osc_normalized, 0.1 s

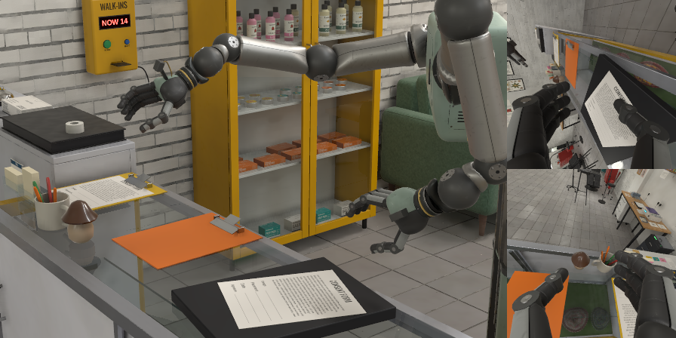R 847 76 285, 69 50 -52, 69 -65 30, 70, tips 0 -45 145, 23 43 147, 0 43 147, -23 42 146. L 271 425 158, 70 -46 -55, -44 32 -84, 67, tips 0 44 145, 23 -41 147, 0 -41 147, -23 -41 147. Camera 277 2043 798, 13 -94 -30, -99 -14 -1

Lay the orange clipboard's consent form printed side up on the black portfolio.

[0.000, 0.000, 0.000, 0.000, 0.000, 0.000, -0.12, 0.000, 0.000, 0.000, 0.000, 0.000, 0.000, 0.000, 0.000, 0.000, 0.000, 0.000, 0.000, 0.000, 0.000, 0.000, 0.000, 0.000, 0.000, -0.29, 0.000, 0.000, 0.000, 0.000, 0.000, 0.000, 0.000, 0.000, 0.000, 0.000, 0.000, 0.000]
